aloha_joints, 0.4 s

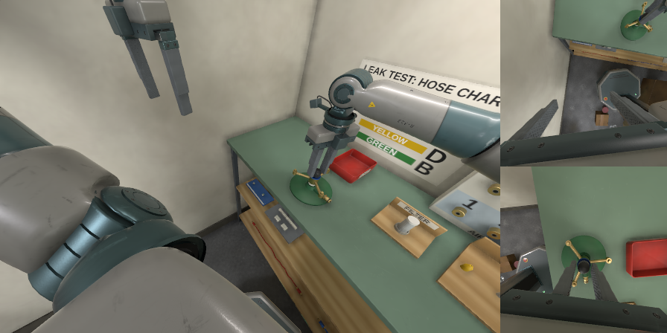R joints 95 0 -84 86 -85 96 -151, 549 130 94, 0 0 -100, 85 -53 0, 37. L joints 27 126 5 123 136 -98 29, 289 449 327, 0 0 -100, 0 -100 0, 128. Torso joints 580. Base. Camera 116 55 489, 55 46 -70, 64 -77 0
[0.466, 2.192, 0.080, 2.141, 2.372, -1.716, 0.505, 1.00, 1.656, -0.008, -1.467, 1.501, -1.492, 1.680, -2.637, 0.29, 0.580, 0.000, 0.000, 0.000]

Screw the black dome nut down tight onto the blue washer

[0.466, 2.192, 0.080, 2.141, 2.372, -1.716, 0.505, 1.00, 1.656, -0.007, -1.467, 1.502, -1.491, 1.681, -2.638, 0.00, 0.580, 0.000, 0.000, 0.000]
